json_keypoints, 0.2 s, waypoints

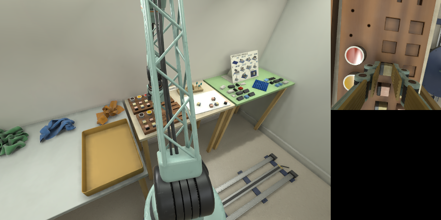R 355 -475 55, -1 0 -100, -77 64 1, 28. Base. Camera 15 134 738, 31 -68 -67, -91 -41 0
{"arm": {"points": [356.0, -475.7, 174.6, 373.9, -490.4, 54.4, 336.8, -459.8, 54.8]}, "base": [0.0, 0.0, 0.000]}

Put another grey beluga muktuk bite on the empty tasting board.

{"arm": {"points": [355.6, -475.0, 174.2, 377.1, -493.5, 54.2, 333.7, -456.7, 54.3]}, "base": [-0.1, 0.0, 0.000]}
